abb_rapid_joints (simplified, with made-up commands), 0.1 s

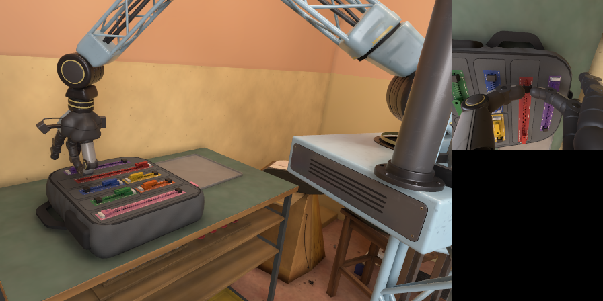R joints -50 52 5 84 -13 37 42, 563 630 841, 14 6 -99, 93 35 15, 9, tips 0 -18 159, 30 105 171, 0 15 161, -30 105 171. Torso joints 502. Base. Camera -306 629 1184, 85 -44 -30, -43 -90 9
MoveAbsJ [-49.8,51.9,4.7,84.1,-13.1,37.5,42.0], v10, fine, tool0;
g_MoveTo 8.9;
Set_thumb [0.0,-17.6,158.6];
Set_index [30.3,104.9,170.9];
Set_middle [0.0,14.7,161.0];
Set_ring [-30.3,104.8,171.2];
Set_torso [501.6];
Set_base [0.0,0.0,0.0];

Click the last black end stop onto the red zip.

g_MoveTo 0.0;
Set_thumb [0.0,-0.5,147.5];
Set_index [30.3,103.2,171.7];
Set_middle [0.0,-12.3,143.1];
Set_ring [-30.3,103.2,171.9];
Set_base [0.2,0.0,0.0];
